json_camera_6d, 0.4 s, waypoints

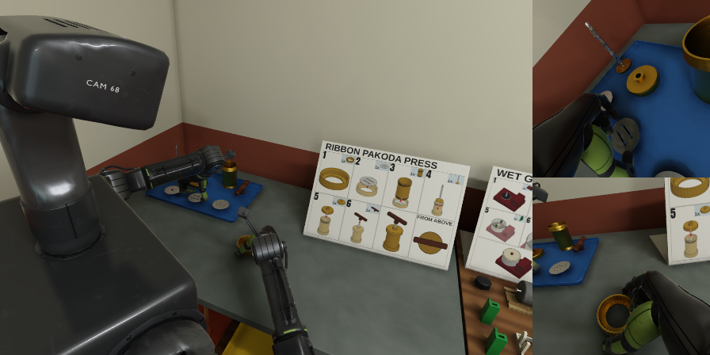R -48 194 959, -56 41 72, 63 -36 69, 54, tips 15 0 125, 14 94 125, 6 44 74, -10 40 66, -21 39 59. L -248 70 1154, -6 87 49, 78 35 -52, 35, tips 15 -12 112, 15 -81 113, 6 -44 75, -10 -40 66, -21 -39 59. Base. Camera 669, 5 -86 -50
{"right": {"position": [-0.048, 0.194, 0.959], "rotation": [-0.539, -0.840, 0.058, 0.632, -0.358, 0.687], "gripper": 0.054, "thumb": [0.015, 0.000, 0.125], "index": [0.014, 0.094, 0.125], "middle": [0.006, 0.044, 0.074], "ring": [-0.010, 0.040, 0.066], "little": [-0.021, 0.039, 0.059]}, "left": {"position": [-0.248, 0.070, 1.154], "rotation": [0.623, -0.352, 0.698, 0.780, 0.351, -0.519], "gripper": 0.035, "thumb": [0.015, -0.012, 0.112], "index": [0.015, -0.081, 0.113], "middle": [0.006, -0.044, 0.075], "ring": [-0.010, -0.040, 0.066], "little": [-0.021, -0.039, 0.059]}, "base": [0.000, 0.000, 0.000]}

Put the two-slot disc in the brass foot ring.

{"right": {"position": [-0.049, 0.194, 0.958], "rotation": [-0.538, -0.841, 0.057, 0.634, -0.359, 0.685], "gripper": 0.055, "thumb": [0.015, -0.001, 0.124], "index": [0.015, 0.095, 0.125], "middle": [0.006, 0.044, 0.074], "ring": [-0.010, 0.040, 0.065], "little": [-0.021, 0.039, 0.059]}, "left": {"position": [-0.248, 0.072, 1.156], "rotation": [0.624, -0.354, 0.697, 0.779, 0.351, -0.520], "gripper": 0.036, "thumb": [0.015, -0.012, 0.112], "index": [0.015, -0.080, 0.111], "middle": [0.006, -0.043, 0.074], "ring": [-0.010, -0.040, 0.066], "little": [-0.021, -0.039, 0.059]}, "base": [0.000, 0.000, 0.000]}
